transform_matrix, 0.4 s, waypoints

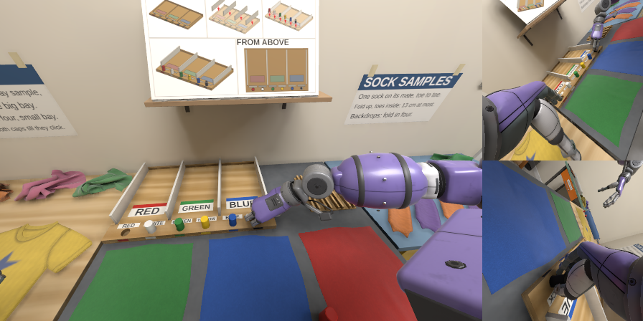R 420 -234 47, 46 -2 -89, 5 100 0, 17, tips 15 30 125, 24 63 125, 6 62 125, -10 43 55. L 400 300 202, 0 0 -100, -64 77 0, 96, tips 15 12 123, 21 -106 124, 4 -106 125, -13 -107 122. Base. Head -28 36. Camera 174 -41 495, 71 -38 -59, -47 -88 0
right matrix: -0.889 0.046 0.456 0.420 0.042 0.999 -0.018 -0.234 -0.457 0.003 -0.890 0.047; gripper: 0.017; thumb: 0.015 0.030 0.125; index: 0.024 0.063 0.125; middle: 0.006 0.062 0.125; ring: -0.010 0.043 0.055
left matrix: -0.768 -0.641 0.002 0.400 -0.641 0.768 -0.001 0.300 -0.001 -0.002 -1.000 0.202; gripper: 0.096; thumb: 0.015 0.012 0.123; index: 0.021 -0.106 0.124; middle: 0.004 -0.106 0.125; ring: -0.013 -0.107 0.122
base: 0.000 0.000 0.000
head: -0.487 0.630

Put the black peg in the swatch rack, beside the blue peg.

right matrix: -0.888 0.046 0.457 0.420 0.042 0.999 -0.018 -0.234 -0.457 0.003 -0.889 0.040; gripper: 0.002; thumb: 0.014 0.041 0.122; index: 0.023 0.059 0.124; middle: 0.006 0.055 0.122; ring: -0.010 0.043 0.056
